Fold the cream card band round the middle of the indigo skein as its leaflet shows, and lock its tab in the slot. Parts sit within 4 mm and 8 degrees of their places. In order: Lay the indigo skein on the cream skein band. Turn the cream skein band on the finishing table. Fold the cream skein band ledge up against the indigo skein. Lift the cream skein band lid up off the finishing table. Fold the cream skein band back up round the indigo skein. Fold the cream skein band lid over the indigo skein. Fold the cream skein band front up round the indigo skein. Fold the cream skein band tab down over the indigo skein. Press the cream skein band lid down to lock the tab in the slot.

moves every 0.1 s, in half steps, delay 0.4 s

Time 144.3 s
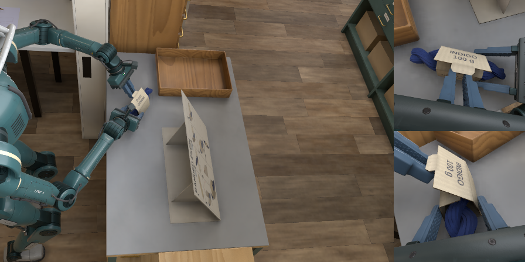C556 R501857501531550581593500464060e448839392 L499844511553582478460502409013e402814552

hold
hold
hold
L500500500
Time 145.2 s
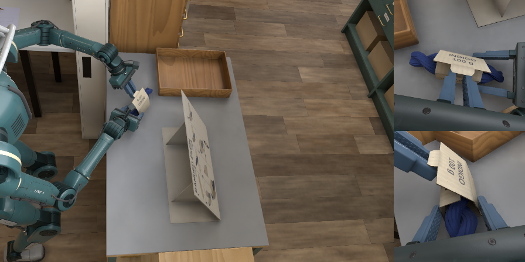C556 R501857501531550581593500464060e448839392 L500844510553582478460502409013e404814552

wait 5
L498500501499500498500
L491502504495500489500
L482502509488500477500
L479496511486500471500
L480488510487500469500
L491482504487502469500
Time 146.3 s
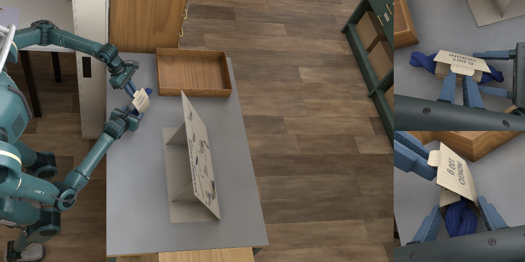C556 R501857501531550581593500464060e448839392 L500844510554581478460502409013e403814552

L504478498488502470500
L513482495488500475500
L516488491490500480500
L521494489495500489500
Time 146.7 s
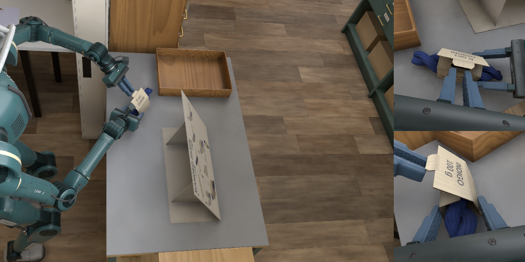C556 R501857501531550581593500464060e448839392 L496843512568568471460502408013e390815556

L526496489
L527496487
L525496488500500500500
L521498489
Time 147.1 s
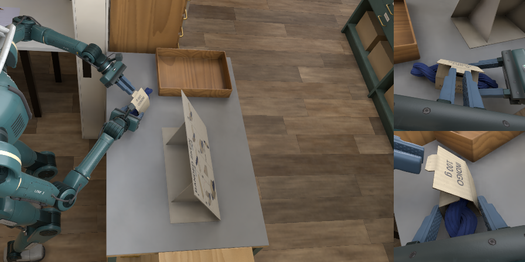C556 R501857501531550581593500464060e448839392 L498839511579552466459501409013e384816556

L520498490
L519498492
L515498494
L509498496
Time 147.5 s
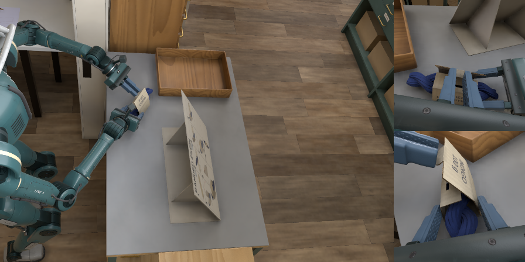C556 R501857501531550581593500464060e448839392 L503838509579550466460502409013e389819553

hold
hold
hold
hold
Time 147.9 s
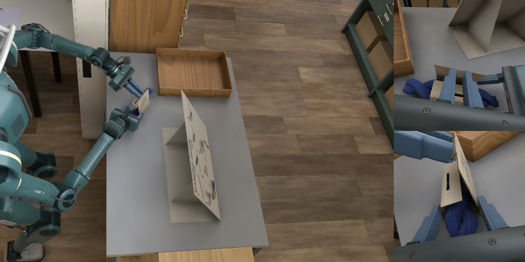C556 R501857501531550581593500464060e448839392 L507838507579550466459502409013e393820551

hold
hold
hold
hold
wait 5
